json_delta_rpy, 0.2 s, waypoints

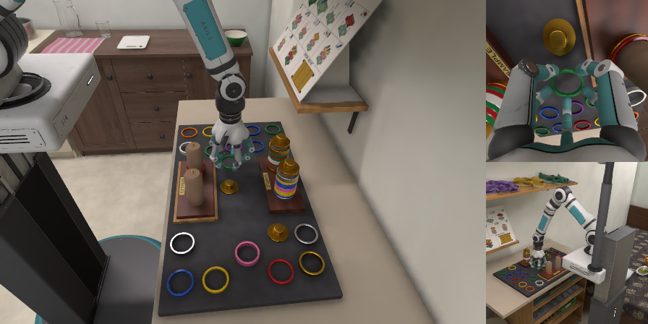R 520 68 890, 0 -1 -100, -30 95 -1, 55, tips 0 -35 147, 34 -11 146, 21 30 146, -21 29 146, -34 -11 147. Base. Camera 473 -573 1464, 10 73 -67, 99 -11 3

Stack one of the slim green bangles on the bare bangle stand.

{"arm": {"position": {"x": -10.2, "y": -1.6, "z": 47.1}, "rotation": {"roll": -0.1, "pitch": 0.0, "yaw": -5.0}, "grip": 0.25, "thumb": {"thumb_x": 0.0, "thumb_y": 3.5, "thumb_z": -1.4}, "index": {"index_x": -2.7, "index_y": 0.9, "index_z": -0.6}, "middle": {"middle_x": -2.4, "middle_y": -3.7, "middle_z": -1.1}, "ring": {"ring_x": 1.6, "ring_y": -2.4, "ring_z": -0.7}, "little": {"little_x": 2.8, "little_y": 0.6, "little_z": -0.7}}, "base": {"forward": -0.1, "left": 0.0, "turn_left": 0.0}}
